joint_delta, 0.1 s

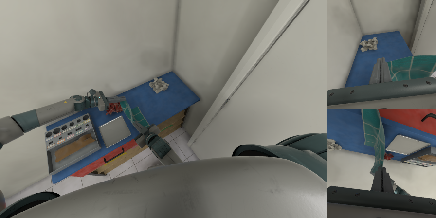R joints -18 -1 -37 122 -14 -44 1, 444 91 960, 77 46 -44, -51 86 0, 2. L joints 58 49 -92 86 -33 23 -89, 652 159 962, 32 -81 -49, -93 -37 1, 2. Torso joints 897. Base. Head -12 58. Camera 121 -12 1608, 52 -11 -85, -21 -98 0

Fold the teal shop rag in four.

R504491489469498503497498 L479507510482502517478498 B500500500
